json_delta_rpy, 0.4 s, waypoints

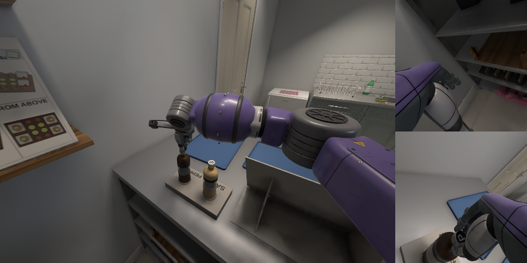R 595 3 1099, 0 1 -100, 100 -8 0, 18, tips 14 30 124, 23 62 125, 6 64 125, -10 42 57. L 304 200 655, 0 -1 -100, -96 -30 0, 96, tips 15 12 123, 21 -106 124, 4 -106 125, -13 -107 122. Base. Head -6 29. Camera 130 -9 1430, 87 -9 -48, -10 -100 0

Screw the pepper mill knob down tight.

{"right": {"position": {"x": 1.2, "y": -0.6, "z": -0.1}, "rotation": {"roll": -0.3, "pitch": 0.0, "yaw": -50.4}, "grip": 0.03, "thumb": {"thumb_x": 1.7, "thumb_y": 11.7, "thumb_z": -3.1}, "index": {"index_x": -0.9, "index_y": -5.0, "index_z": -1.4}, "middle": {"middle_x": -0.2, "middle_y": -6.9, "middle_z": -2.8}, "ring": {"ring_x": 0.0, "ring_y": 0.9, "ring_z": -0.8}}, "left": {"position": {"x": 0.0, "y": 0.0, "z": -0.2}, "thumb": {"thumb_x": 0.0, "thumb_y": -0.1, "thumb_z": 0.0}, "index": {"index_x": 0.0, "index_y": 0.1, "index_z": 0.0}, "middle": {"middle_x": 0.0, "middle_y": 0.1, "middle_z": 0.0}}, "base": {"forward": -0.2, "left": 0.0, "turn_left": 0.0}, "head": {"pan": 0.1, "tilt": -0.1}}
